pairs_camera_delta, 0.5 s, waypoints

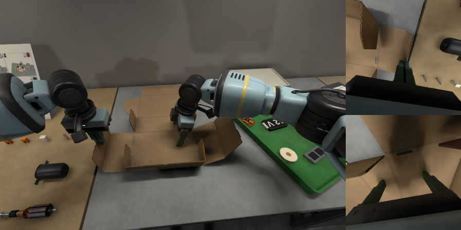R 18 67 603, -21 69 69, 10 72 -69, 99. L -239 83 506, 1 69 73, -100 6 -5, 2. Base. Head -5 46. Camera 497, 0 -70 -72

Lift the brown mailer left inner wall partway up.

R: position x=-1 y=+11 z=+9 rotation rx=+0.4 ry=+0.0 rz=+0.0 grip=+1 | L: position x=+15 y=-24 z=-22 rotation rx=-0.2 ry=-4.0 rz=+3.9 grip=-2 | base forward=+0 left=+0 turn_left=+0.0
